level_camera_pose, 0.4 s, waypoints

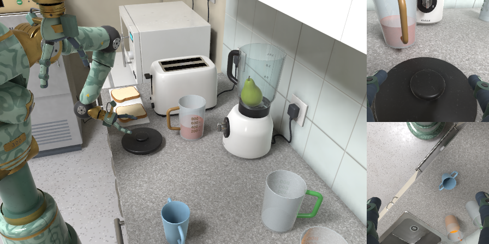R -203 241 509, 0 100 0, 47 0 88, 83, tips 0 -50 96, 0 49 97. L -177 638 918, 95 31 -9, -9 -1 -100, 75, tips 0 43 96, 0 -43 97. Camera 720, 0 56 83, 100 0 0
R449560377500600500547500588083t500500500i500500500 L456660479595531491491499400075t500500500i500500500

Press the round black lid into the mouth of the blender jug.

L458662479594532490490499400069t500495500i500505500
